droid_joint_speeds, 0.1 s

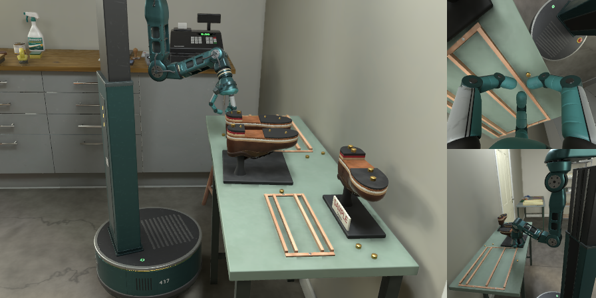R joints 36 -6 120 -27 -84 -140, 293 -219 114, -1 0 -100, -16 99 0, 20, tips 0 -18 137, 16 9 136, -16 9 136. Torso joints 778. Base. Camera -408 -1746 657, 38 84 -39, 91 -40 3

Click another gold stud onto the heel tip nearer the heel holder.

[-0.46, -0.16, -0.52, -0.25, 0.40, 0.67, 0.86, 0.000, 0.000, 0.000, 0.000, 0.000, 0.000, 0.000, 0.000, 0.000, 0.000, 0.000, 0.000, 0.00]
